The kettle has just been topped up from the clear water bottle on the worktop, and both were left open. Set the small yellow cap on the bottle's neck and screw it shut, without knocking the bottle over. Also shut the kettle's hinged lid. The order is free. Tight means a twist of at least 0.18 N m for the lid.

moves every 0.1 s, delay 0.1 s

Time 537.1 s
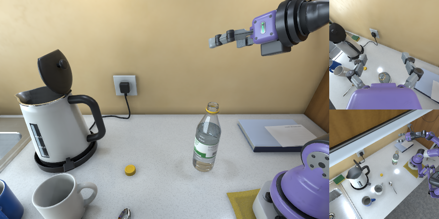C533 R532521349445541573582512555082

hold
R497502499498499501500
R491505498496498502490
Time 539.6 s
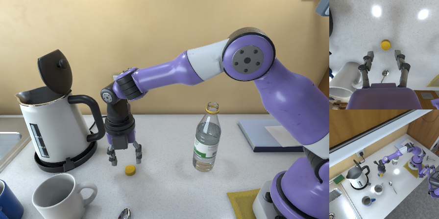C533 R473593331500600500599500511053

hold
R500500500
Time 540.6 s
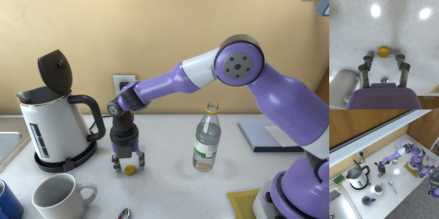C533 R474602332500600500599500510053

hold
R499499500500500500460
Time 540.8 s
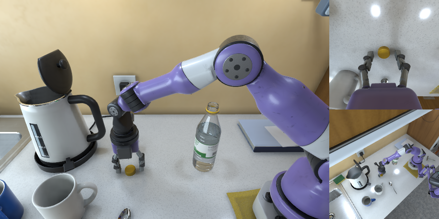C533 R474602332500600500599500510053

R500500500500500500460
R500500500500500500460
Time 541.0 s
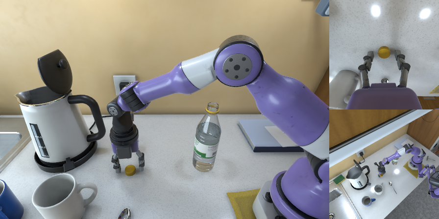C533 R474602332500600500599500510053

hold
hold
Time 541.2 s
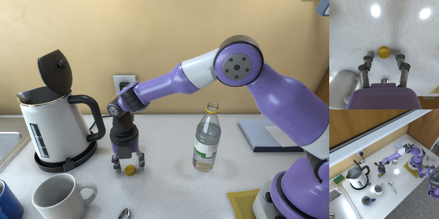C533 R474602332500600500599500510050

R500500500500500500460
R500500500500500500490
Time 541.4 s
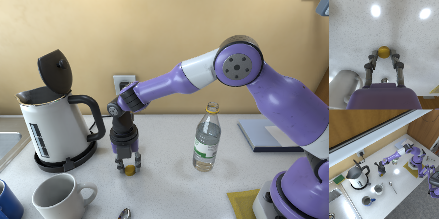C533 R474602332500600500599500510031

R500501500500500500490
R500501500500500500490
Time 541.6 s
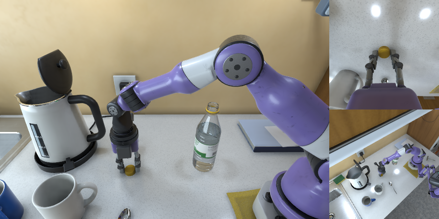C533 R474602332500600500599500510030

R500501500500500500490
hold
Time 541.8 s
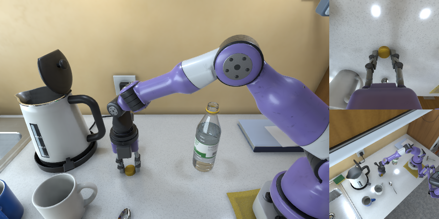C533 R474602332500600500599500510031

hold
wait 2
R500495500
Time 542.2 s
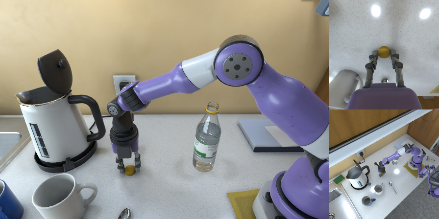C533 R474602332500600500599500510030

R501487500
R505475500501499502500
